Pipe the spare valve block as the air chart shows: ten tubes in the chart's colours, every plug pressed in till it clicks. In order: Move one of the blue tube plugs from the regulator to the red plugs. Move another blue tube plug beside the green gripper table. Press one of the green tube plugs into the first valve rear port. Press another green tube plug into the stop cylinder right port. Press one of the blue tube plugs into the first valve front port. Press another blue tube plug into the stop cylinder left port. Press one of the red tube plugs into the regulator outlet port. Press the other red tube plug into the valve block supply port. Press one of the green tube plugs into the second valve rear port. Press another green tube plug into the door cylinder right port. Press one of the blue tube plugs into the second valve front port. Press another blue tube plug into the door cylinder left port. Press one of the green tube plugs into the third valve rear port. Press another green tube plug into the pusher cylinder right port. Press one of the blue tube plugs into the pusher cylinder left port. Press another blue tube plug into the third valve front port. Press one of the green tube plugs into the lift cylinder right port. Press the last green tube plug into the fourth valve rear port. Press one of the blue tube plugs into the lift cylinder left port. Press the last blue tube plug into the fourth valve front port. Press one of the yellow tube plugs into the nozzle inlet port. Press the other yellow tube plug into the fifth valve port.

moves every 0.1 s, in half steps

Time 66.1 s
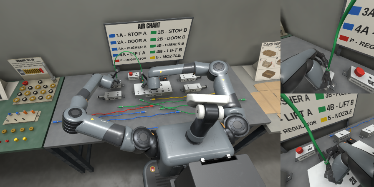C550 R498698437440575527560520578000t514535607i525556610m506545563r486543556e596634399 L449697449548574546576490436001t517467608i525444609m506455563r486457556e426635328

Rt506523486i498478483
Rt507523486
hold
hold
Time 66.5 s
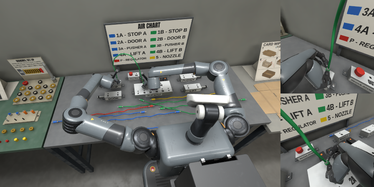C550 R499698437440575527560520578000t511536606i525556610m506545563r486543556e596634399 L449697448549574546576490436001t517467608i525444609m506455563r486457556e426635328

R502508504500502498500 L500512502
hold
hold
hold
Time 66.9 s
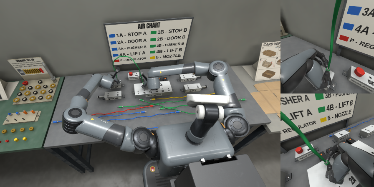C550 R499698437440575528560520577000t511536606i525556610m506545563r486543556e596634399 L449697448548574546576490436001t517467608i525443609m506455563r486457556e426635328

hold
hold
hold
hold
